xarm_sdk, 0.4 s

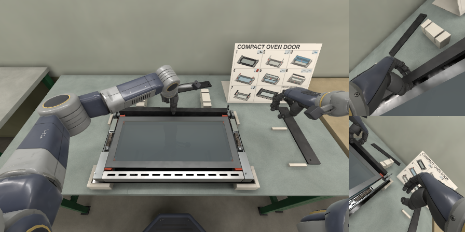R 466 -372 1031, 17 4 -99, 95 25 17, 17, tips 15 31 125, 24 63 125, 6 63 126, -10 40 66, -21 39 59. L 586 3 908, -21 -1 -98, -98 1 21, 21, tips 15 -28 124, 23 -63 125, 5 -63 125, -10 -43 56, -22 -42 51. Base. Head 0 51. Camera 110 -2 1454, 62 0 -78, 0 -100 0
right.set_servo_cartesian([466.4, -372.3, 1031.0, 170.1, -0.1, 104.7])
right.set_gripper_position(153)
right.move_thumb(14.8, 30.8, 124.7)
right.move_index(23.7, 63.0, 125.3)
right.move_middle(6.4, 63.2, 125.8)
right.move_ring(-10.0, 40.0, 66.0)
right.move_little(-21.1, 39.3, 59.2)
left.set_servo_cartesian([585.9, 2.6, 907.6, 167.7, -0.9, -90.6])
left.set_gripper_position(184)
left.move_thumb(15.1, -27.6, 123.9)
left.move_index(23.3, -63.3, 125.3)
left.move_middle(5.4, -63.5, 125.0)
left.move_ring(-9.8, -43.5, 55.5)
left.move_little(-21.9, -42.2, 51.0)
base.move(0.0, 0.0, 0.0)
head.move(0.0, 51.3)

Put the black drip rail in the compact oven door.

right.set_servo_cartesian([466.4, -372.2, 1031.0, 170.1, 0.0, 104.7])
right.set_gripper_position(155)
right.move_thumb(14.7, 31.1, 124.7)
right.move_index(23.6, 62.9, 125.3)
right.move_middle(6.2, 64.0, 125.5)
right.move_ring(-10.1, 40.0, 65.7)
right.move_little(-21.4, 39.3, 58.6)
left.set_servo_cartesian([585.7, 2.7, 897.9, 167.7, -1.0, -90.6])
left.set_gripper_position(55)
left.move_thumb(18.1, -53.6, 115.0)
left.move_index(21.0, -46.1, 118.7)
left.move_middle(5.0, -51.1, 119.0)
left.move_ring(-9.9, -43.7, 55.3)
left.move_little(-21.2, -41.3, 51.8)
base.move(0.1, 0.0, 0.0)
